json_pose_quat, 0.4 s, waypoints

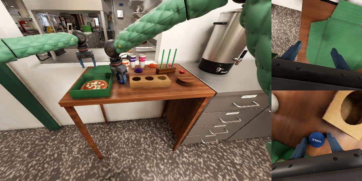R 685 125 20, 13 -12 -98, -64 -77 1, 57. L 865 428 43, 1 -4 -100, 14 -99 5, 86. Base. Head 2 36. Camera 150 8 334, 80 3 -60, 4 -100 0
{"right": {"position": [0.685, 0.125, 0.020], "rotation": [0.033, 0.936, -0.341, 0.081], "gripper": 0.057}, "left": {"position": [0.865, 0.428, 0.043], "rotation": [0.022, 0.997, 0.070, 0.001], "gripper": 0.086}, "base": [0.000, 0.000, 0.000], "head": [0.042, 0.628]}

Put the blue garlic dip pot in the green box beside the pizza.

{"right": {"position": [0.684, 0.126, 0.017], "rotation": [0.032, 0.938, -0.337, 0.082], "gripper": 0.039}, "left": {"position": [0.864, 0.428, 0.044]}, "base": [0.000, -0.001, 0.000], "head": [0.035, 0.629]}
